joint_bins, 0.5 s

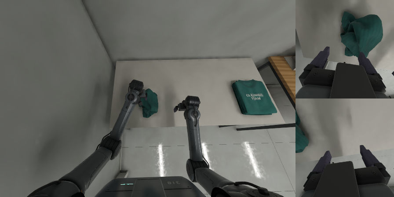R joints -4 1 3 104 5 -101 -8, 409 -279 137, 0 0 -100, 0 -100 0, 94. L joints 18 -7 -22 83 4 -102 20, 502 56 179, 0 0 -100, 0 -100 0, 94. Torso joints 608. Base. Camera 216 -2 915, 36 -1 -93, -3 -100 0

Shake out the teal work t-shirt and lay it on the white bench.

128 128 128 128 128 128 128 255 131 124 115 113 123 153 126 220 128 128 128 128
